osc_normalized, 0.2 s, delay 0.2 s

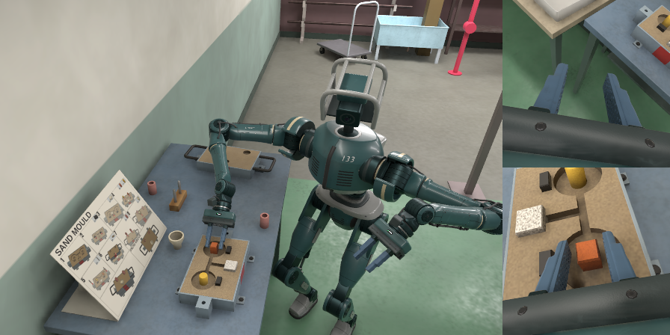R 584 -172 71, 71 41 -57, 50 -87 1, 38. L 464 314 236, 76 -32 -57, -39 -92 0, 42. Base. Camera 1255 572 1067, -63 -54 -56, -65 76 1

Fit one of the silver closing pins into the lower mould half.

[-0.054, -0.117, 0.166, -0.001, 0.002, -0.064, 0.38, 0.000, 0.000, 0.000, 0.000, 0.000, 0.000, 0.23, 0.000, 0.000, 0.000]
